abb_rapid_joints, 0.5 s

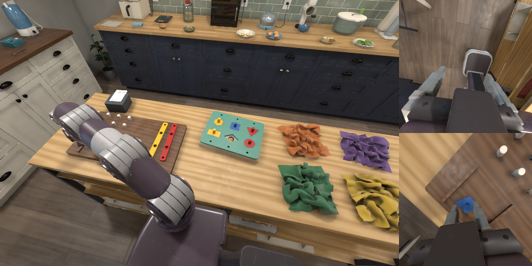R joints 23 56 13 51 -5 44 14, 614 -433 93, 23 -16 -96, -56 -83 0, 36. L joints 10 -2 18 128 0 36 -10, 317 231 186, 0 0 -100, 0 -100 0, 94. Torso joints 722. Base. Head -78 51. Camera -42 -75 752, 13 -61 -78, -98 -21 0
T_ROB_R: MoveAbsJ [22.6,56.3,13.2,51.2,-4.8,43.6,14.3], vmax, fine, tool0;
T_ROB_R: g_MoveTo 35.5;
T_ROB_L: MoveAbsJ [9.6,-1.9,17.6,128.0,0.1,36.3,-9.7], vmax, fine, tool0;
T_ROB_L: g_MoveTo 94.0;
Set_torso [722.5];
Set_base [0.0,0.0,0.0];
Set_head [-78.1,51.3];

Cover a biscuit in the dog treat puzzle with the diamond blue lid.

T_ROB_R: MoveAbsJ [22.8,57.0,13.8,51.3,-4.9,42.2,14.3], vmax, fine, tool0;
